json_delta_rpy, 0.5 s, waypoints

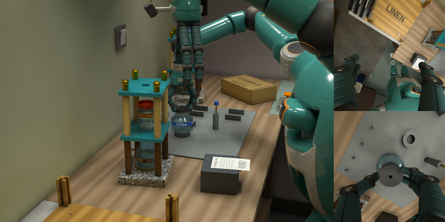R 366 -512 121, -1 0 -100, -97 -23 0, 43, tips 0 -29 144, 12 30 145, -12 31 146. L 490 189 467, 0 0 -100, 0 -100 0, 126, tips 0 75 145, 12 -74 147, -12 -74 147. Base. Camera 671 1088 703, -14 -93 -34, -99 16 -1

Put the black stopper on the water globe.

{"right": {"rotation": {"roll": -0.2, "pitch": -0.2, "yaw": 0.1}, "grip": 0.23, "thumb": {"thumb_x": 0.0, "thumb_y": 10.5, "thumb_z": -2.5}, "index": {"index_x": 0.0, "index_y": -8.9, "index_z": -1.2}, "middle": {"middle_x": 0.0, "middle_y": -9.3, "middle_z": -1.2}}, "left": {"position": {"x": 1.7, "y": -2.4, "z": 0.1}, "rotation": {"roll": 0.0, "pitch": -0.1, "yaw": 0.1}}, "base": {"forward": -0.5, "left": -0.1, "turn_left": 0.0}}
